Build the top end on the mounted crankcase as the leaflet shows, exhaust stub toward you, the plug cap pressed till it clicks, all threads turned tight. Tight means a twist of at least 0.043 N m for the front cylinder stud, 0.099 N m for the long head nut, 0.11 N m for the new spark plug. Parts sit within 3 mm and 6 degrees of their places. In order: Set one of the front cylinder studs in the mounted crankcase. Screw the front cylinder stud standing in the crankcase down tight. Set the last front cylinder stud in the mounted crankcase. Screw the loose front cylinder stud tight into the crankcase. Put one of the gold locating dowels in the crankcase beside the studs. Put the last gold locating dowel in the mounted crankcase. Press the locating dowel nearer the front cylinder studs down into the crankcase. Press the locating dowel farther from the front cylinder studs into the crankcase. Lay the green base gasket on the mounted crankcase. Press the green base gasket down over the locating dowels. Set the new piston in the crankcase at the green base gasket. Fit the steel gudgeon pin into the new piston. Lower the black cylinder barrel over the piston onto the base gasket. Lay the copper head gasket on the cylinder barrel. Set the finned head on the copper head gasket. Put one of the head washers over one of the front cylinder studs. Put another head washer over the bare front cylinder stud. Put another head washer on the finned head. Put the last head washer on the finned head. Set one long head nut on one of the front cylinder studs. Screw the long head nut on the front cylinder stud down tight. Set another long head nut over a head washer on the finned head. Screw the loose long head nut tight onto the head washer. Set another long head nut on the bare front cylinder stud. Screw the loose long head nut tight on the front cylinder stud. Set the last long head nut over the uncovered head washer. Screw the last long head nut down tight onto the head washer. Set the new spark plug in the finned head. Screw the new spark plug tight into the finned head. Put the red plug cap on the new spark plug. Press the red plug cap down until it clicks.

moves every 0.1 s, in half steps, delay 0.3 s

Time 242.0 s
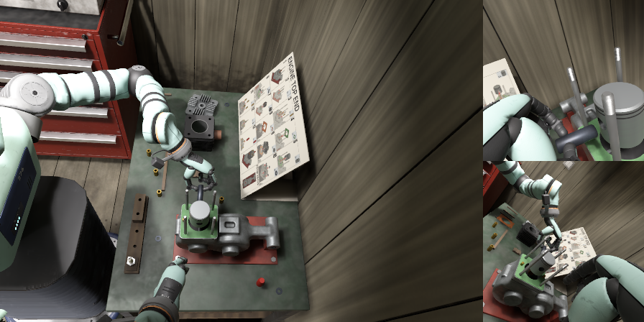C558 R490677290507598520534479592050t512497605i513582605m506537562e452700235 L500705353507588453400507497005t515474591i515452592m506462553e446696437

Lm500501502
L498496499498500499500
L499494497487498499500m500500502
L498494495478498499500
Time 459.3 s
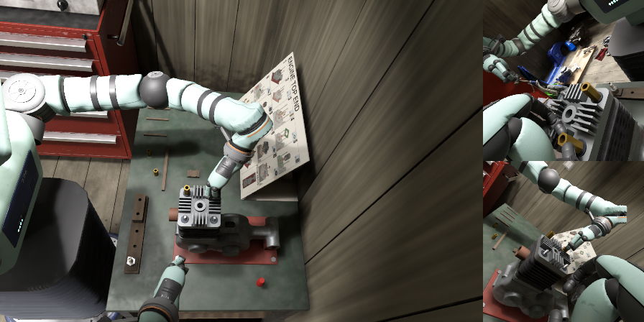C558 R491677289507598520534479592014t514520591i514558592m506536562e436668211 L509686344498600496533504594003t515473590i515451592m506463553e466667409

L497498503498382499500t500503500i500497499e473466554
L497498503498382499500t500504500i499494499m500501503
L497496503498384499500t500502501i499494499m500501506
L497496501498384499500i499497499m500501506
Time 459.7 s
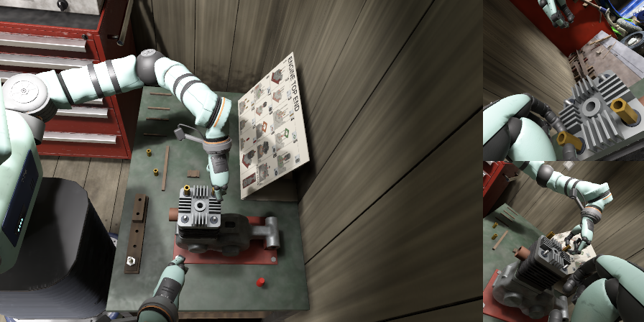C558 R490676290507598520534479592014t514520591i514558592m506536562e436668211 L509686345502600497448504585008t515475590i515447593m506463553e460664426

L496496500498382499500m500500505
L496496500500382500500t500495500i500505500m499499505
L496496500500382500500
L496496500502382501500i501505500
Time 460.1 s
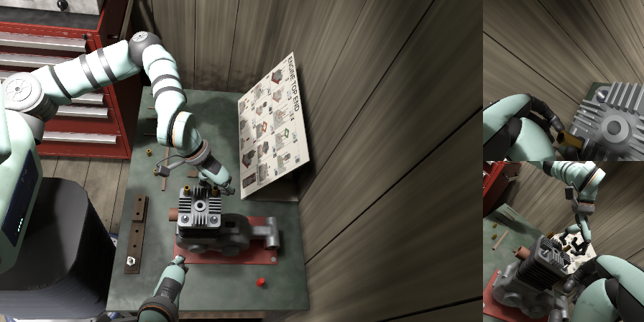C558 R490677290507598520534479592014t514520591i514558592m506536562e436668211 L509686346504600499401505514011t515477591i514443591m506464559e459648420

L495496502502382501500i501505500
L495496502502384501500t500504500i501505500e474442358
L495498502504386502500i500505500e463458344
L496492498503430499500i500505500e462472386
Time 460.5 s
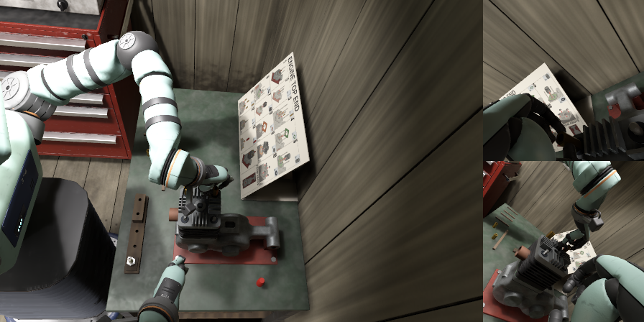C558 R490677289507598520534479592014t514520591i514558592m506536562e436668211 L508686346503600503427504432005t514474591i515448592m505463562e458631396

L501490498499522497500i500505500e480474496
L498496504498592499500t500498499i500502498e503484589
L496496505497616501500t500494498i501506496m500500498
L497496501497618501500t501491496i502508494m500500497
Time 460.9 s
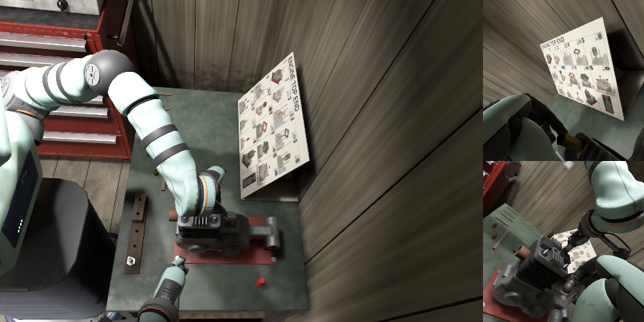C558 R491677289507598520534479592014t514520591i514558592m506536562e436668211 L509686346502600505460506409007t514477591i515451593m505463563e451623378

L501496498498616499500t501491497i502509495
L500496496501616498500i502510494m500500497
L497496497501616498500i502511494
L497496497500618500500m500500497
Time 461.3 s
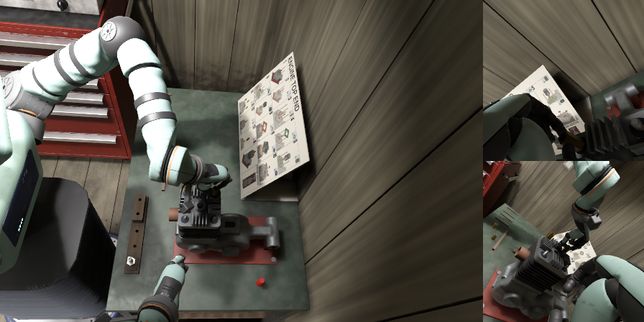C558 R490676290507598520534479592014t514520591i514558592m506536562e436668211 L509686346504600501404504473004t514474590i516452592m505463560e454628407

L496496498500618500500
L496496500498616499500m500500497
L497496501498616499500
L497496501499616502500
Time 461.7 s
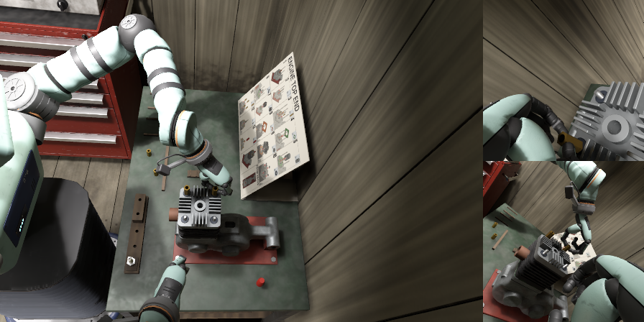C558 R491677290507598520534479592014t514520591i514558592m506536562e436668210 L509686345504600498419504558003t515473590i516452593m505463557e455644426

L496498500499618502500m501500498
L496498500499616502500e546548409
L494496499499612502500e544542382
L495498502497582501500t500496498i500508495e533538394
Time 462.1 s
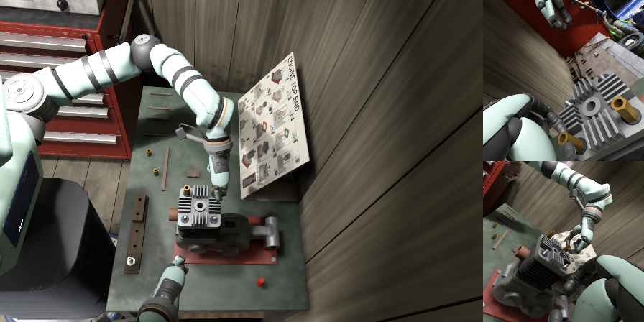C558 R490677289507598520534479592014t514520591i514558592m506536562e436668210 L509686345501600496493504600003t515473590i516451593m505463555e461659422

L496500505499494502500t500499500i500502499m499500500
L498498506502416501500t500501500i500499500m499500501
L499498508502386501500t500501500i500498500
L497498507500382500500t500502500i500498500e471496577
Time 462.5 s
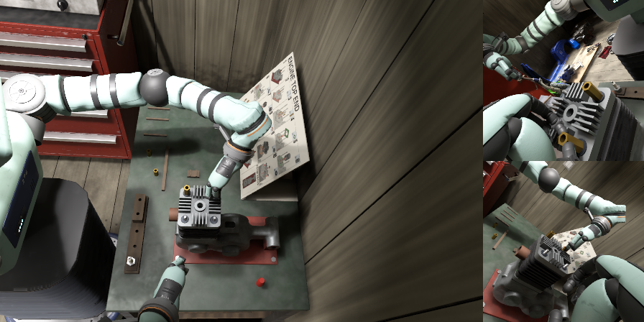C558 R491677289507598520534479592014t514520591i514558592m506536562e436668211 L509686344498600495538505592003t515473590i515452593m506463554e466667409

L497498503498382499500t500503500i501498499e473476558
L498498499498382499500t499506500i500494498m500500502
L497498501498382499500t500503500m500500505
L495498502498382499500i499496499m500500505
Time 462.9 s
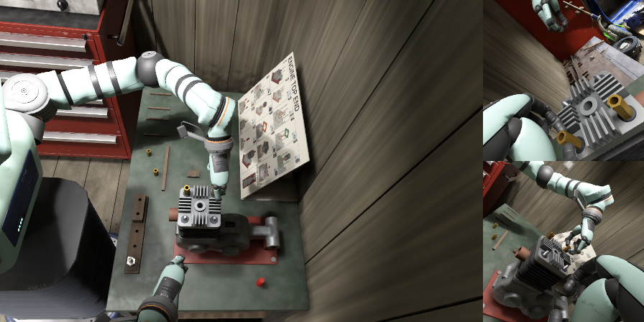C558 R490677290507598520534479592014t514520591i514558592m506536562e436668211 L509686345502600497454504589007t515475590i515447593m505463555e460665426

L495496502498382499500i499499500m500500505
L496496500498382499500t500497501i499504500m500500504
L496496498501384498500t500496501i500505500
L496496500503384499500i500505500
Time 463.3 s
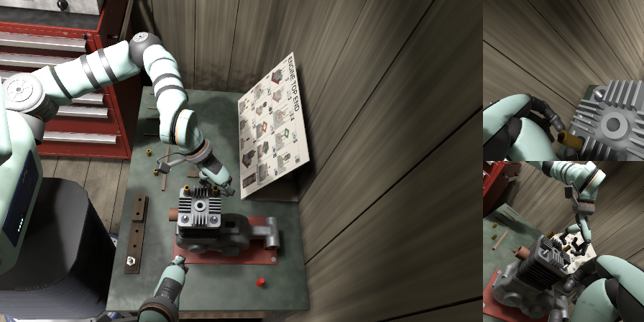C558 R490677290507598520534479592014t514520591i514558592m506536562e436668211 L509686346504600499402504520012t515478590i515442592m505463560e459650422

L494496499502382501500t500497500i501505500
L494498499502382501500t500501500i501505500
L495498502502384501500t500503500i501505500e465452348
L495496502502410501500i500505500e457464362
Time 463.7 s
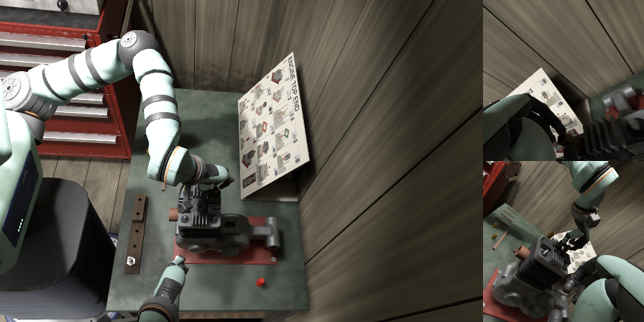C558 R490677289507598520534479592014t514520591i514558592m506536562e436668211 L509686346503600503423504437006t515474591i515448592m505464562e458632398

L497490501499494497500t500498499i500502499
L499492502499576497500t501493497i501505496m500500498
L498496506500612500500t501490496i502509494m500500497
L498496504500618500500
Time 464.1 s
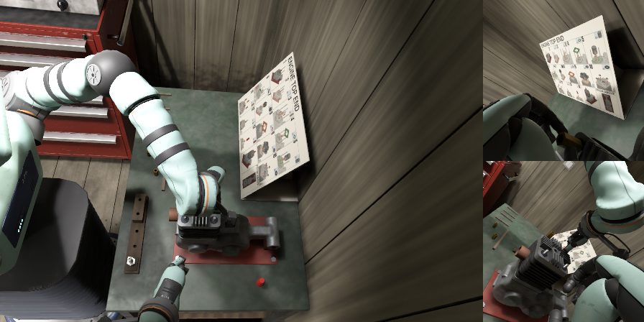C558 R491677289507598520534479592014t514520591i514558592m506536562e436668211 L508686346501600505465505407007t514477591i515450593m505463562e451623377

L498496499498618499500t500491497i501508496m500500497
L499496497497618501500t500491497m500500497
L498496499497618501500i502509495e504572617
L497498501498618499500m500500497
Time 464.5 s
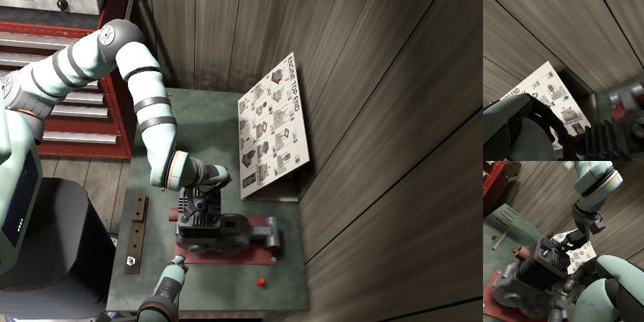C558 R490676290507598520534479592014t514520591i514558592m506536562e436668211 L509686346505600502406505466003t515473590i515452592m505463559e454627404

L497498501498618499500
L498496499498618499500
L498496499498618499500t501493496m500500498
L498496499498618499500
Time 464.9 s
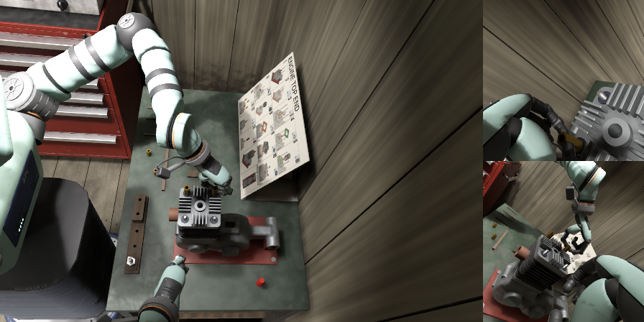C558 R491677290507598520534479592014t514520591i514558592m506536562e436668210 L509686345503600498415504552002t514472590i517451592m505463556e454642425

L497496501498618499500
L496496500498616499500i500510494m500499498
L496496500500612500500e545544391
L496496500500604500500e538540371
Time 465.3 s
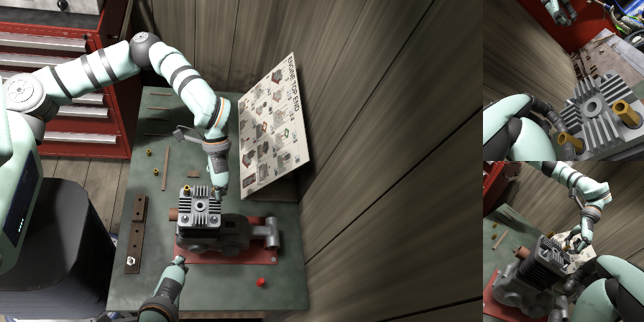C558 R490677289507598520534479592014t514520591i514558592m506536562e436668210 L509686345501600496487504599002t514472590i517451592m505463554e460658423

L497498501500566500500
L497498503500524500500
L496498505
Lt501493497i502509495
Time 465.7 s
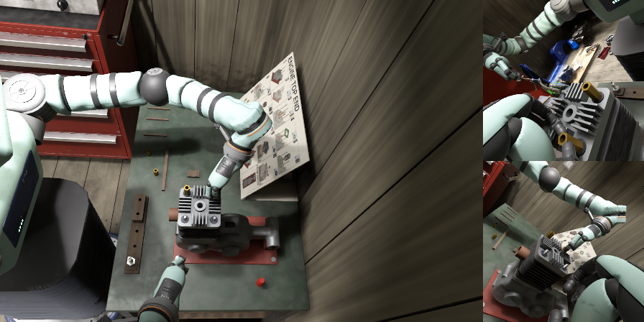C558 R490677289507598520534479592014t514520591i514558592m506536562e436668211 L509686344497600495555506584003t515473590i515451592m505462552e467665403

L497498503503494499500t501494498i502507496
L498498504503454499500t500498499i500503498
L498500506502408501500t500501500i499500500e483534589
L497498507500386500500t500501500i499498500
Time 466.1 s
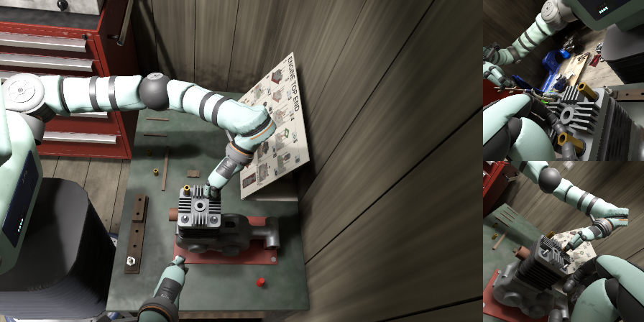C558 R490677289507598520534479592014t514520591i514558592m506536562e436668211 L509686344497600495555506583003t515473590i516451592m505462552e467665402

L498498506498382499500t500502500i500498500
L498496504498382499500t500503500i500498500
L498496504498382499500t499505500i499495499m500500501
L497498503499382497500t500503500i499494499m500501505e486446513
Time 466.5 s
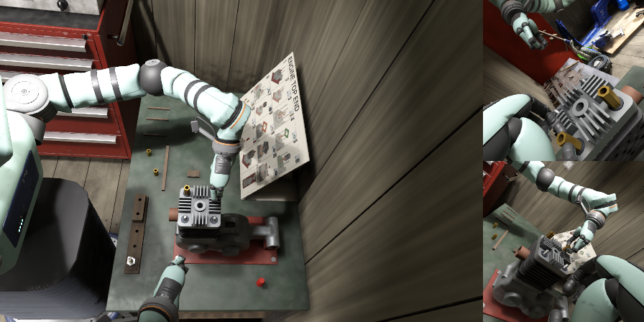C558 R490676290507598520534479592014t514520591i514558592m506536562e436668211 L509686345500600496481504598006t515474590i515449593m505462552e462668422

L495496502499384497500
L496494500498384499500i500498500m500500505
L497496501500382500500t500498501i500503500m500500506
L497496501501382498500t500496501i500505500
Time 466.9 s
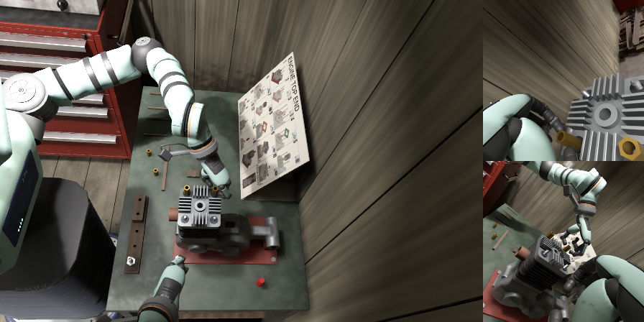C558 R490676290507598520534479592014t514520591i514558592m506536562e436668211 L509686346504600498412504547012t514478590i514443592m505463556e459656426

L496496500503382499500i500505500
L496496500502382501500t500497500i500505500
L496496500503384499500t500498500i501505500m500500501
L493496501503386499500t500503500i501505500e467442350
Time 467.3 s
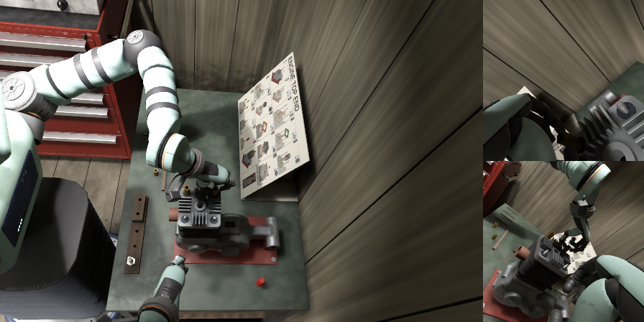C558 R490677290507598520534479592014t514520591i514558592m506536562e436668211 L509686346504600501408504461007t514475591i515446592m505463562e460638407

L495496502502392501500e456460346
L499490502501464498500t500498498i500503498e467472425
L500490500499558497500t501492497i501506496m500500497e491476542
L498496506498606499500t502489496i502509494e511492611
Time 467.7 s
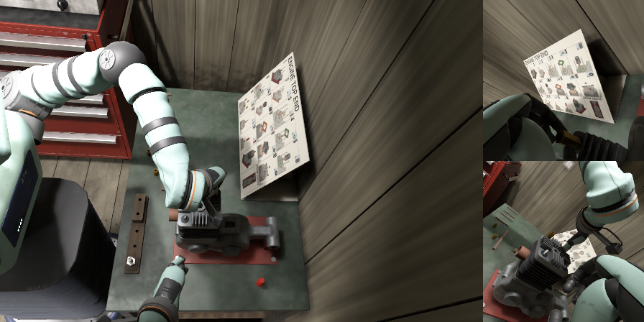C558 R490677289507598520534479592014t514520591i514558592m506536562e436668211 L508687346500600505469505405006t514476591i516451592m505463562e453625376

L498496506498618499500t501492497
L499496502500618500500t501491496m500500497
L498496499500618500500i501509496
L498496499498618499500m500500497
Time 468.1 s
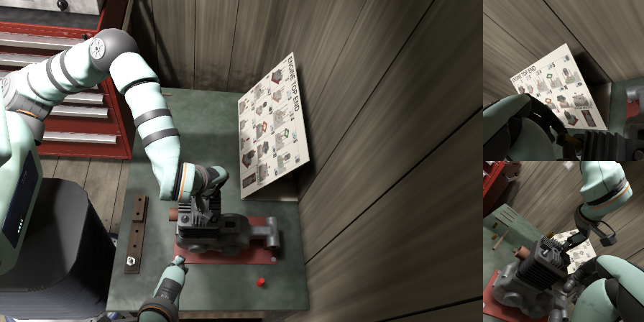C558 R490676290507598520534479592014t514520591i514558592m506536562e436668211 L509686346504600503419505441003t515473590i516452591m505463560e453623395

L497496501498618499500m500500497
L497496501500618500500
L497496501500618500500
L497496501498618499500i500510494m500500498
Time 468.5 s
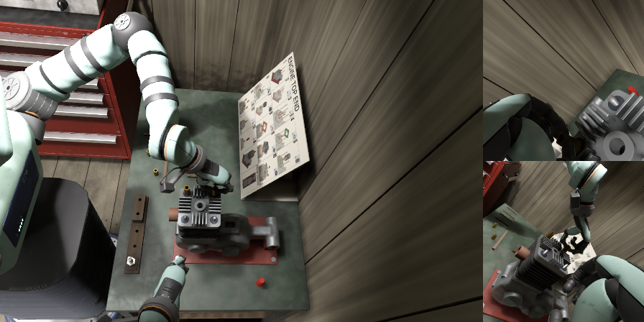C558 R491677290507598520534479592014t514520591i514558592m506536562e436668211 L509686345504600499404505526002t514472590i517451592m505463556e454637421

L500496500497616501500
L500496500497616501500
L497498501497618501500m500499499
L496496500497616501500e545548400
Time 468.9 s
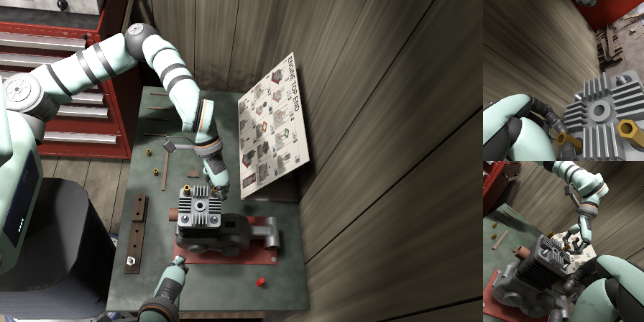C558 R490677289507598520534479592014t514520591i514558592m506536562e436668210 L509686345502600497459504591003t515472590i515451593m505463554e458654427

L496496500497610501500t500493497m500499499e544542373
L497498501499550502500t500496498i501505497e521538426
L497500503500458500500t500501500i500500499m500501501
L497498507500400500500i500499500m500501501
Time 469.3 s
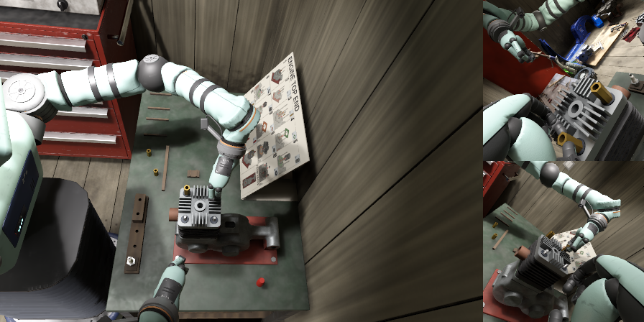C558 R491677289507598520534479592014t514520591i514558592m506536562e436668211 L509686344498600495542505590003t515472590i515451593m505462553e466664408

L499498508500384500500t500502500i499497500
L498498506497382501500t500502500
L497498503497382501500t500504500i500497500
L497498501498384499500t499504500i499494499m500500503e482448521
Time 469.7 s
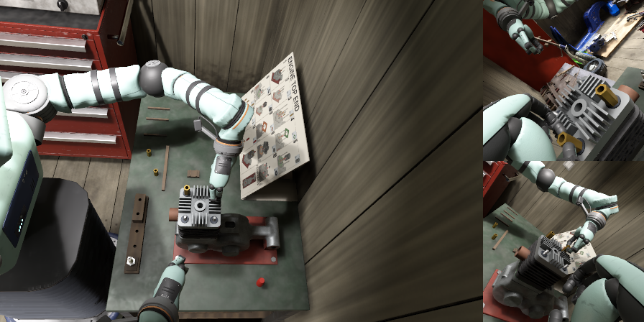C558 R490676290507598520534479592014t514520591i514558592m506536562e436668211 L509686345501600496488504599005t515474590i515449593m505463554e463668421

L497498501498384499500t499502501m500500505
L497498503498382499500i500497499m500500505
L497498503500382500500i500501500m500500506
L497496501500382500500t500495500i500505500
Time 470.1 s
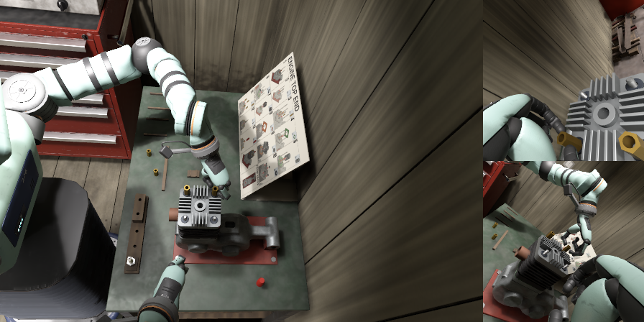C558 R490676290507598520534479592014t514520591i514558592m506536562e436668211 L509686345504600498416505553011t515477590i514443592m505463556e458656426

L496496500500382500500m500500503
L496496500502382501500i501505500
L495496502504382502500i501505500
L495496502504384502500t500504500i501505500e472442353
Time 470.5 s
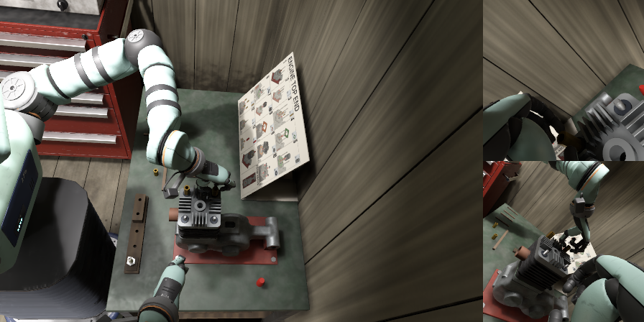C558 R490677290507598520534479592014t514520591i514558592m506536562e436668211 L509686346504600500405504468007t514474591i515446592m505464562e459639409

L495496502504384502500i500505500e459458338
L498492499501438498500t501499499i500502499e463472395
L501490498499532497500t501493497i501505497m500500498
L498494504500596500500t501489495i502508494m500500497
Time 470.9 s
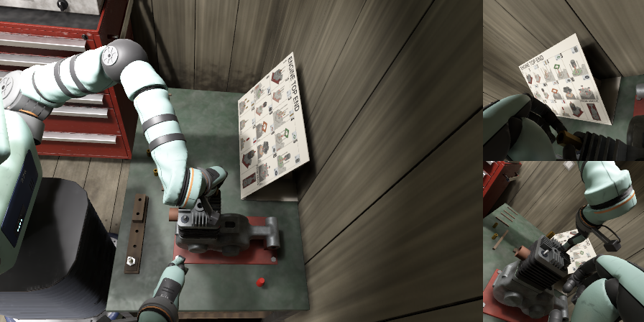C558 R490677289507598520534479592014t514520591i514558592m506536562e436668211 L508687346500600505465505407006t514476591i515451592m505463562e453626378

L496496505500616500500t501491496i502509494
L497496503498618499500t501491496i501509495m500500497
L499496502497618501500m500500497
L499496502500618500500
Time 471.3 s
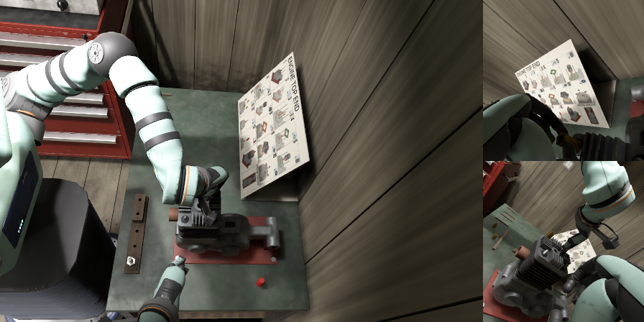C558 R490676290507598520534479592014t514520591i514558592m506536562e436668211 L509686346504600504423505436003t515473590i516452591m505463560e452623392

L497496501500618500500m500500497
L497496501498618499500
L497496501498616499500
L499496502498616499500m500500498
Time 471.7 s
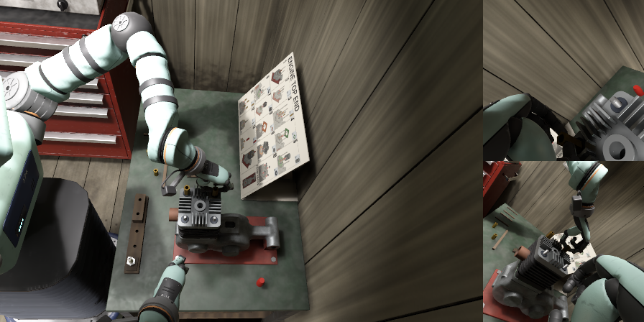C558 R491677290507598520534479592014t514520591i514558592m506536562e436668210 L509686345504600500402504520003t515473590i515451592m505463556e454636419

L499494502498618499500
L497496501497618501500
L498496499499618502500
L498496499497616501500m500499499e547548405
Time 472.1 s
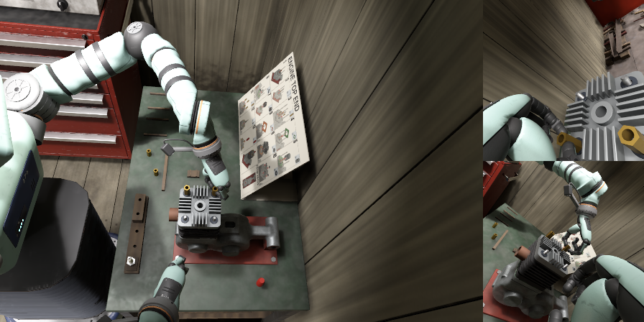C558 R490677289507598520534479592014t514520591i514558592m506536562e436668210 L509686345503600497453504588003t515472590i515451592m505463554e457653427

L496494500497612501500e545544380
L496496500499592502500e532530381
L496500500499550502500
hold
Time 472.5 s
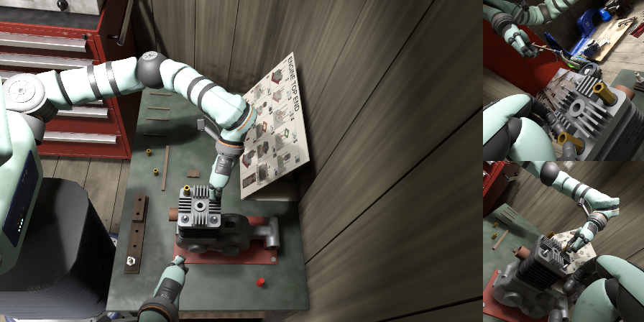C558 R490677289507598520534479592014t514520591i514558592m506536562e436668211 L509686345499600496537504593003t516472590i515451593m505463553e466663410

L497498503500504500500t499493497
Lt499496499i502506496
Lt499497499i501506497
Lt500498499i501504498
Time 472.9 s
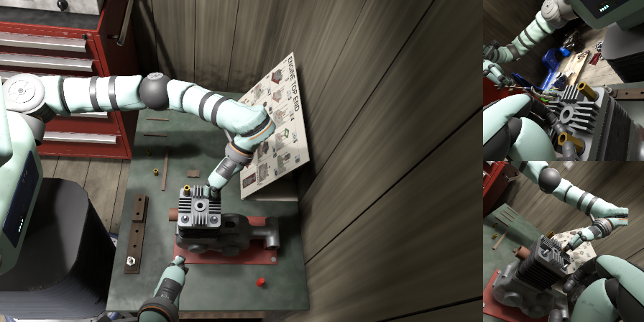C558 R490677290507598520534479592014t514520591i514558592m506536562e436668211 L509686344497600496556505583003t516472590i515451592m505462553e468665402

Lt500499500i500501500
L497498503t500501500i500499500
Lt500502500i500498500
Lt500503500i500498500
Lt500503500i500497500
Lt500505500i499493499m500501503
Lt499503500i499495499m500500505
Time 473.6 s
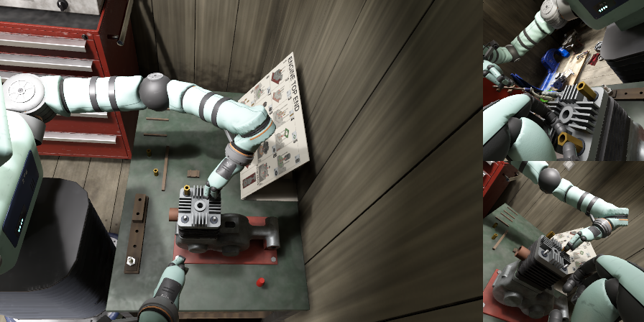C558 R490677289507598520534479592014t514520591i514558592m506536562e436668211 L509686344497600496556505582007t515475590i515448593m505462553e468665402

Lm500500505
Lt499500501m500500505
L497498503500482500500m500500504
L497498503500442500500m500501504
L498498506500408500500
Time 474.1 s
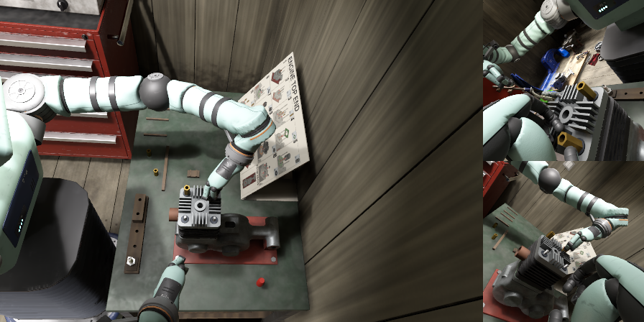C558 R490677289507598520534479592014t514520591i514558592m506536562e436668211 L509686344497600496556505582013t515478590i514443592m505463558e468665402

L498496506498394499500
L498496506498392499500
L498496504498392499500
L497498501498394499500e477464538
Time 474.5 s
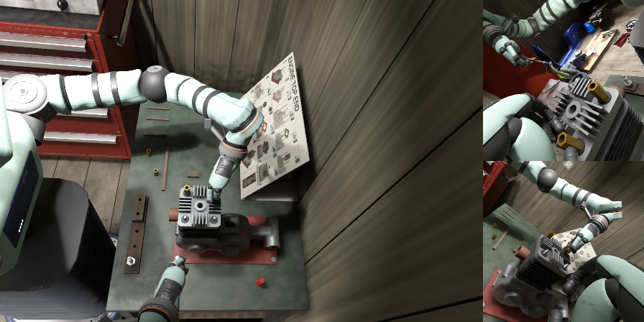C558 R490677290507598520534479592014t514520591i514558592m506536562e436668211 L509686345499600496510504599012t514478591i514443592m505464562e464668418

L496496500498394499500
L497496501498392499500
L497498503498392499500
L497496501500392500500
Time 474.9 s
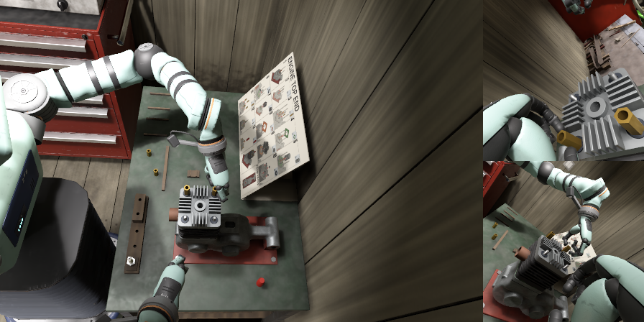C558 R490676290507598520534479592014t514520591i514558592m506536562e436668211 L509686345503600497435504576012t514478591i514443592m505464562e458659427

L497496501500392500500
L496496500500392500500
L496496500503392499500
L496494500503392499500
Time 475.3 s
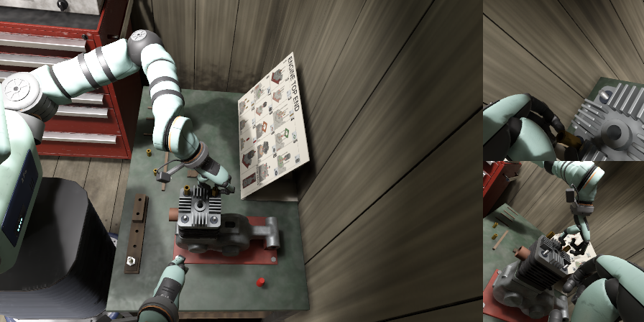C558 R490677290507598520534479592014t514520591i514558592m506536562e436668211 L509687346504600499400504504012t514478591i514443592m505464562e459644416

L496496500502392501500
L496494500502410501500t500496500i500505500e478464384
L496492500500452500500t501495500i501505500
L497494503498486499500i501505500
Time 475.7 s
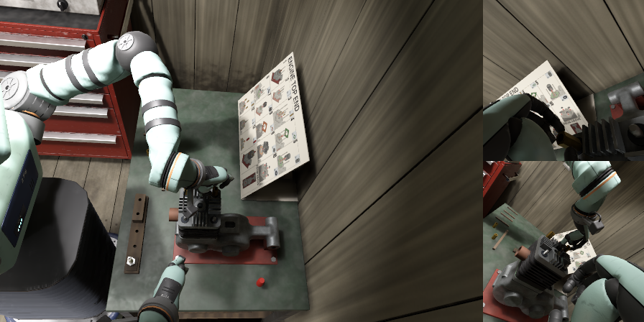C558 R490677289507598520534479592014t514520591i514558592m506536562e436668211 L509687346504600503429505430012t514478591i514443592m505464562e457630391

Lt500497500i501505500
L497498503500500500500i501505500
Lt499503500i500505500
hold
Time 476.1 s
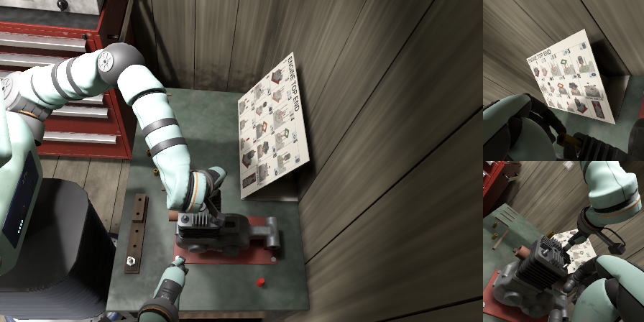C558 R490677289507598520534479592014t514520591i514558592m506536562e436668211 L508686346503600504454505411005t515474591i515448592m505464562e455627384

Lt501491495i502509494m500500499
Lt503478487i505519484m500500498
Lt505470478i507525474m500500497
L497496501500508500500e499498502
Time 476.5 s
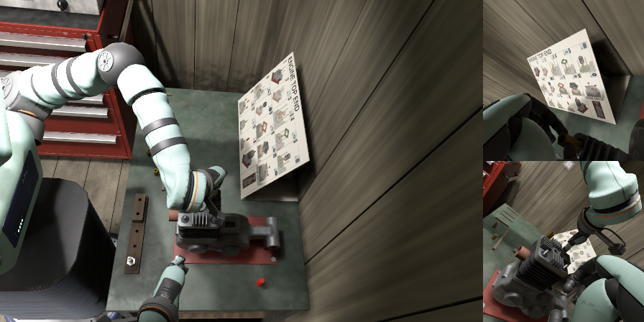C558 R490677289507598520534479592014t514520591i514558592m506536562e436668211 L508686346503600505454505411006t514476591i515451593m505464562e455627383

L497496501500528500500t505470477i507527473m500500497e497492518
L497498503500544500500
L498498504500550500500m500500497
L498498504500550500500
